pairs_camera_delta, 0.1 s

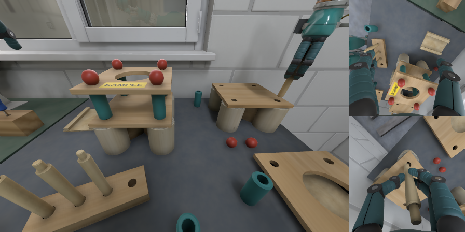R 367 -132 359, 0 82 57, -63 44 -64, 4, tips 0 -11 143, 12 11 145, -12 11 146. L -331 -124 198, 0 82 57, -34 -53 77, 126, tips 0 75 146, 12 -74 147, -12 -74 147. Base. Head 0 34. Camera 304, 0 -82 -57

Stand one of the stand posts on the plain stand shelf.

R: position x=-1 y=+4 z=+2 rotation rx=-1.8 ry=-0.7 rz=+1.1 grip=-4 thumb thumb_x=+0 thumb_y=+19 thumb_z=-10 index index_x=+0 index_y=-16 index_z=-7 middle middle_x=+0 middle_y=-17 middle_z=-8 | L: position x=+0 y=+0 z=+0 thumb thumb_x=+0 thumb_y=+0 thumb_z=+0 index index_x=+0 index_y=+1 index_z=+0 middle middle_x=+0 middle_y=+0 middle_z=+0 | base forward=+0 left=+0 turn_left=+0.0
